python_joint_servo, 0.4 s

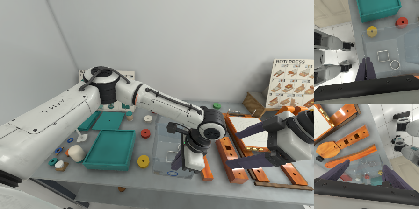R joints 92 59 -86 116 99 -70 -15, 444 -154 220, 14 40 -90, -94 33 0, 128. L joints 92 7 -103 98 94 -92 13, 364 32 114, -6 25 -97, 97 22 0, 3. Torso joints 377. Base. Head 20 38. Camera 151 29 579, 74 27 -62, 34 -94 0
right.servo_j([1.605, 1.029, -1.503, 2.017, 1.737, -1.225, -0.257])
right.gripper.move(0.128)
left.servo_j([1.609, 0.124, -1.792, 1.702, 1.639, -1.605, 0.221])
left.gripper.move(0.003)
torso.move(0.377)
base.move(0.000, 0.000, 0.000)
head.move(0.349, 0.666)

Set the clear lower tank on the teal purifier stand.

right.servo_j([1.605, 1.030, -1.503, 2.019, 1.735, -1.224, -0.255])
left.servo_j([1.695, 0.172, -1.747, 1.770, 1.720, -1.651, 0.200])
left.gripper.move(0.000)
